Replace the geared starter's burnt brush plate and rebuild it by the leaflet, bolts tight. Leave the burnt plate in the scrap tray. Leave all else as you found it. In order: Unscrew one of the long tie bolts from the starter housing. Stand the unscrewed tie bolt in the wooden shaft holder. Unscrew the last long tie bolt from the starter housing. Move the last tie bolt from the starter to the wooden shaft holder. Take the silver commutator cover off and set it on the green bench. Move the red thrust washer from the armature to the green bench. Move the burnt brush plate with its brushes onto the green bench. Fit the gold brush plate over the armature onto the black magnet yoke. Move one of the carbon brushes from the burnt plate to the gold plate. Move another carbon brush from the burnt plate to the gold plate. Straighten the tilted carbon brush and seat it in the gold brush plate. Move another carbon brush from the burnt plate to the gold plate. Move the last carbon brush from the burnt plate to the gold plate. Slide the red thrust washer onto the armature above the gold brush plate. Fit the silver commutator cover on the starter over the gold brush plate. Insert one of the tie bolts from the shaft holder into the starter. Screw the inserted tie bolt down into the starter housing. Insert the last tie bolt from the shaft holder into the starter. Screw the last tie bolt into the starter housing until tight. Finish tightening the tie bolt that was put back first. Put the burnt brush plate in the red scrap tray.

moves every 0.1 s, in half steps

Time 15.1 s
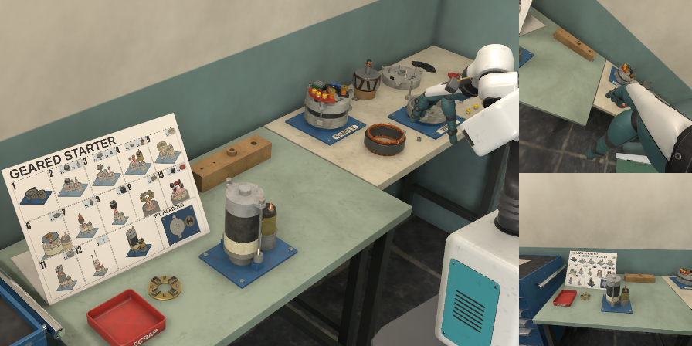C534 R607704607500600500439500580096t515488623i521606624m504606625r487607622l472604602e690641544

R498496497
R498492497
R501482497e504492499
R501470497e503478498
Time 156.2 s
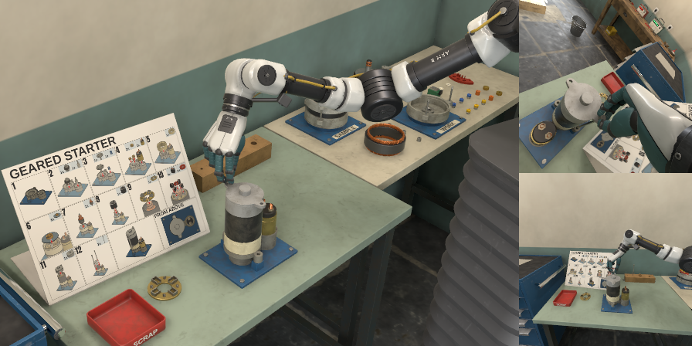C534 R492724579500600499462499408003t515538625i524556626m506556626r490541560l478540554e575689615

R502476499501506502500
R503454501500510500500
R504434499502514499500
R504416499500518500500
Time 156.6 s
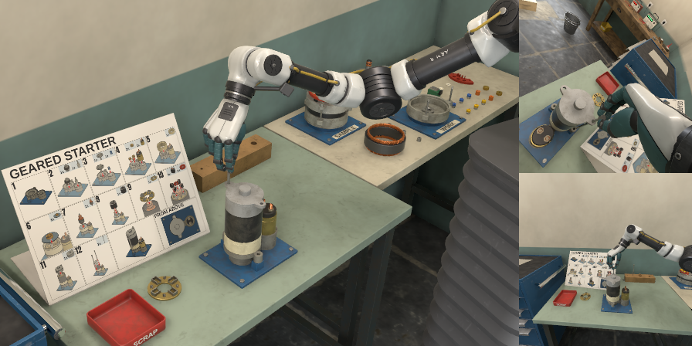C534 R491714579500600500455500411003t515538625i524556626m506556626r490541560l478540554e575688616

R504404499500520500500
R503400501500522500500
R502408499500520500500
R502418499500518500500
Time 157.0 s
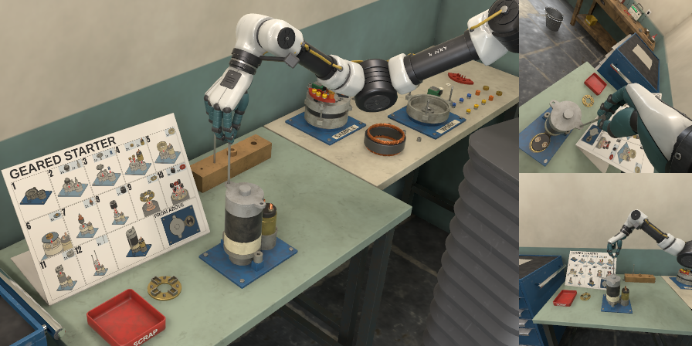C534 R491696579500600500442500418003t515538625i524556626m506556626r490541560l478540554e572684618

R503432501500514500500
R502446503500512500500
R500462510500514500500
R495478525502516499500
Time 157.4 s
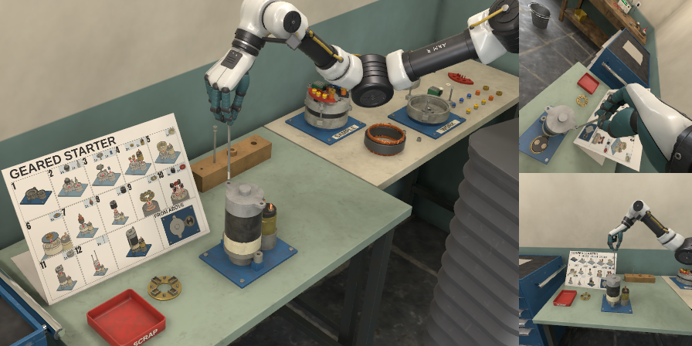C534 R491687580500600500434500425003t515538625i524556626m506556626r490541560l478540554e570681617

R490486546500518500500
R485492566500520500500
R480502587500524500500
R476512599500528500500
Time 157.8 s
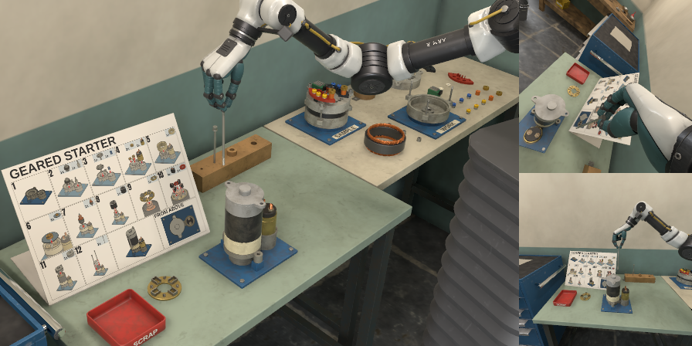C534 R487686595500600500423500436003t515538625i524556626m506556626r490541560l478540554e571678626

R477522604500534500500
R478532602500536500500
R478546602501538502500
R478554598501538502500
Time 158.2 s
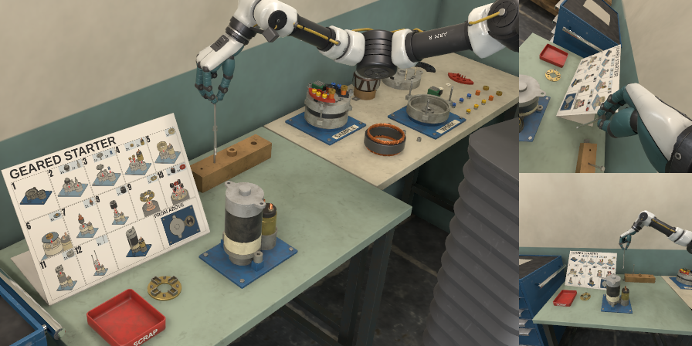C534 R481695616500600500410500457003t515538625i524556626m506556626r490541560l478540554e576675639

R476558592501538502500
R475556587500536500500t502507498i499496499m500496498
R475552580500534500500r500500499
R475546570503530501500
